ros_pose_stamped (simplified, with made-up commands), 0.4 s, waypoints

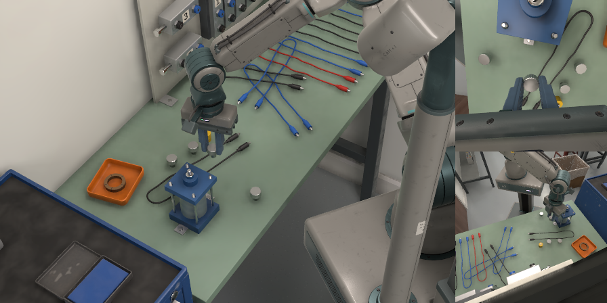R 413 330 118, -1 0 -100, 62 78 -1, 23. Base. Camera -678 629 1336, 65 -20 -74, -34 -94 -5
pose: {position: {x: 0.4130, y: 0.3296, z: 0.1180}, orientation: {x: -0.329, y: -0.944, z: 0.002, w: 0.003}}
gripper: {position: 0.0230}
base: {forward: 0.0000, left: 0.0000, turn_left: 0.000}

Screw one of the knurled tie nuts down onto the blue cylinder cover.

pose: {position: {x: 0.3870, y: 0.3761, z: 0.1672}, orientation: {x: 0.139, y: -0.990, z: 0.001, w: 0.004}}
gripper: {position: 0.0000}
base: {forward: 0.0001, left: 0.0000, turn_left: -0.001}
